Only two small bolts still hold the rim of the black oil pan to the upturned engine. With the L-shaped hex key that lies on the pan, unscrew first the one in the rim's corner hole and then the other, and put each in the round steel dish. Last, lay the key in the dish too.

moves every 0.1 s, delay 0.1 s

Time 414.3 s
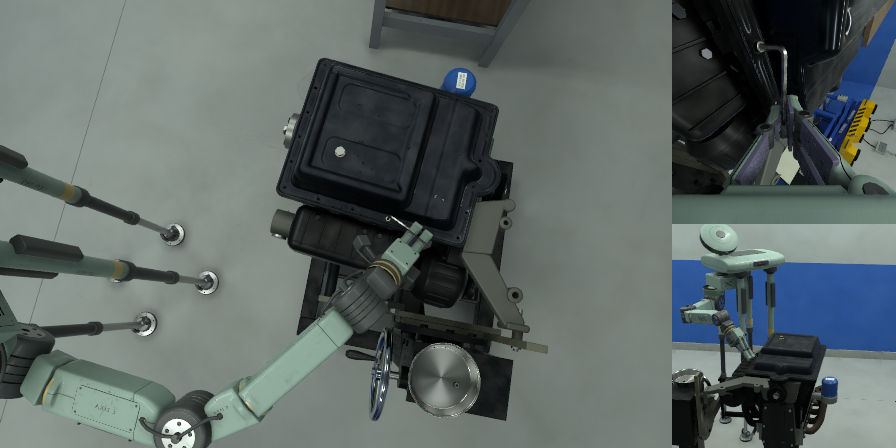C580 R539726285553564555538424552013e434704201

hold
hold
R496500501502504498500
R492500501503508495500
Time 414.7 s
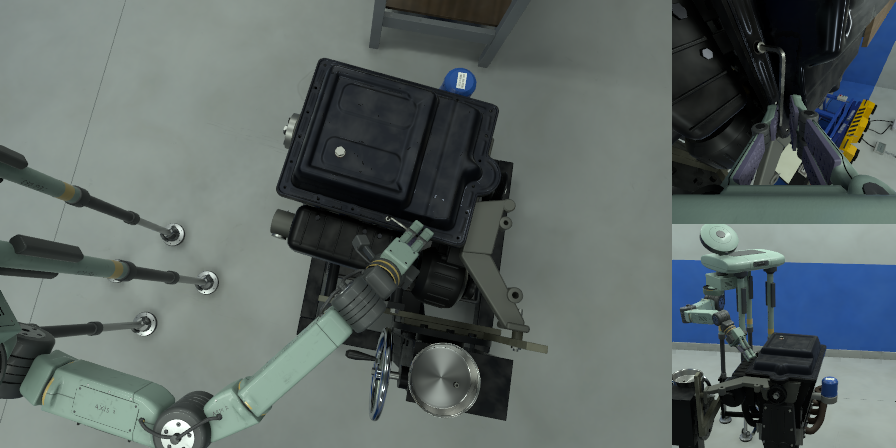C580 R539726285554564555538423552014e433704199

R488499502503511492500
R486499504502512490500
R485500508501513490500
R485500509500513491500
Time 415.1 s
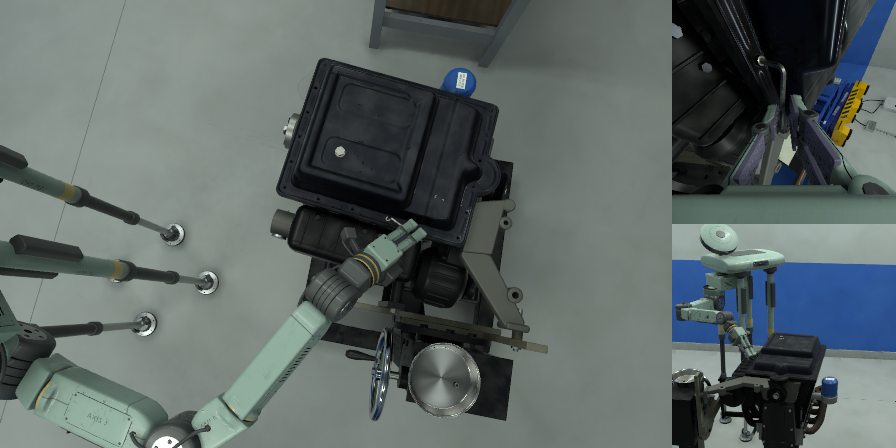C580 R534726287570555547536417543014e430699192

R487500509498513492500
R488499509498513492500
R491498508498511493500
R492499506499509495500
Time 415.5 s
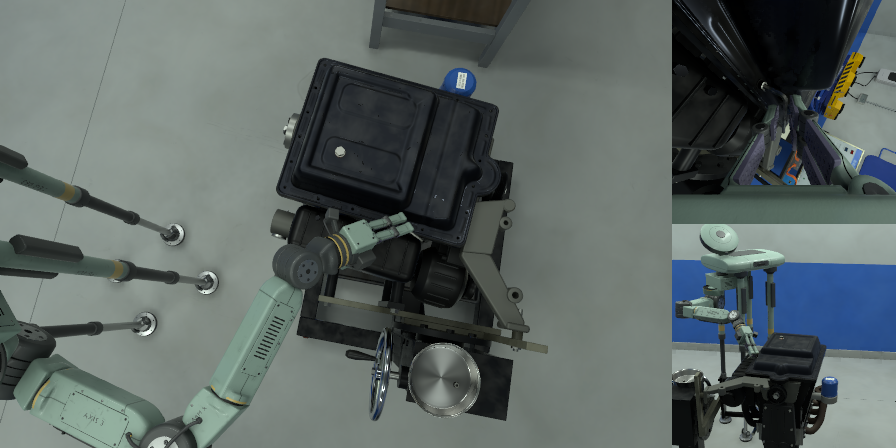C580 R528726291583546531533414539014e431698195

R496499503499505497500
hold
hold
R500500500500500500486
